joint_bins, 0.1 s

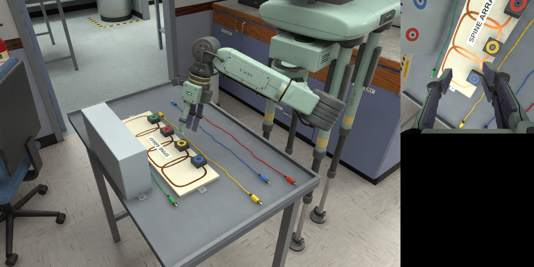R joints -54 105 61 112 80 100 10, 692 -44 980, 31 -4 -95, -91 -31 -28, 54. Torso joints 545. Base. Camera 1191 581 1531, -54 -61 -59, -74 67 -2

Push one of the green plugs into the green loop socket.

127 125 132 120 135 125 149 114 128 128 128 128
